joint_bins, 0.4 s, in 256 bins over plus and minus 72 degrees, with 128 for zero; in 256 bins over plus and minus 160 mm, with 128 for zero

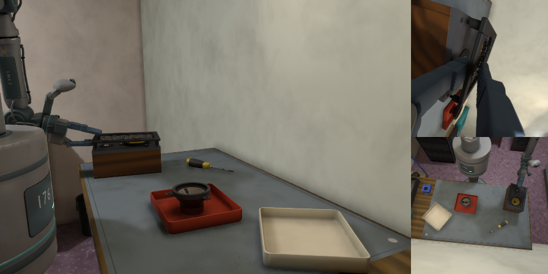R joints -98 61 106 96 -74 77, 200 515 937, 95 9 -29, 29 3 96, 18. Torso joints 280. Base. Camera 365 -644 1140, 18 96 -19, 98 -19 -2

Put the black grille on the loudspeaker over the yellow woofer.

129 126 129 129 132 127 52 128 128 128 128
